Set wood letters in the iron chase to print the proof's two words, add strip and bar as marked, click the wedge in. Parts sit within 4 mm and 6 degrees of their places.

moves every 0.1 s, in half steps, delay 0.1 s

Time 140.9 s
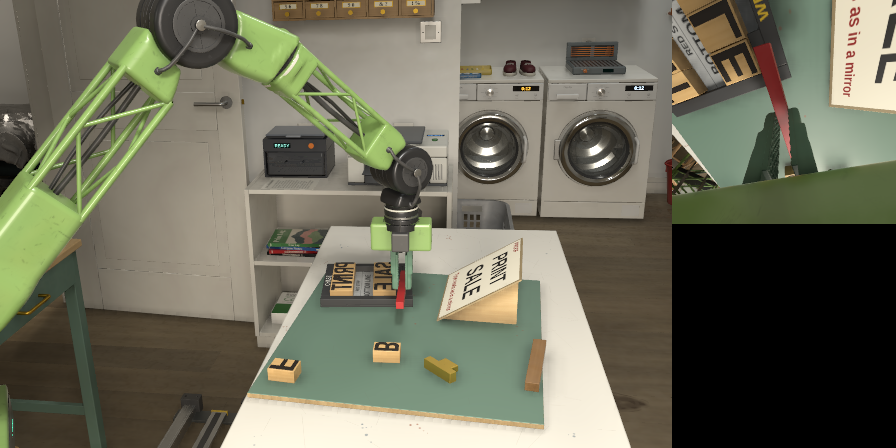C519 R528653578500600500599500487013e447520532

R445504602501494502500
R447506600501494502500
R453510585
R460514568502496499500
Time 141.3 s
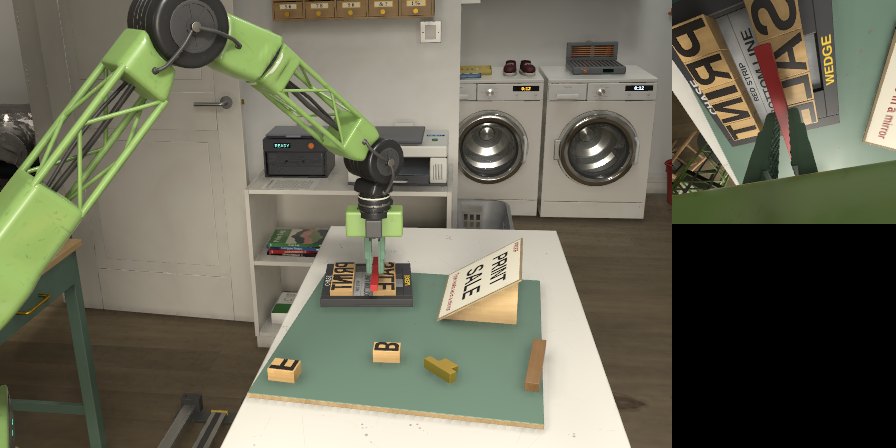C519 R516654600500600499600500492013e441522545

R477512542
R491508517500498500500
R497504505
hold
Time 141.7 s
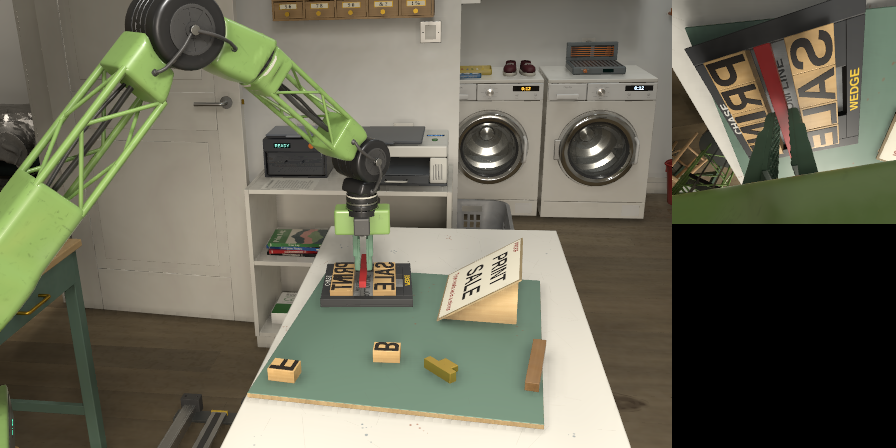C519 R512656608500600500600500494013e439523551

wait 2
R500502500
R502508499
R501510498
R501512498
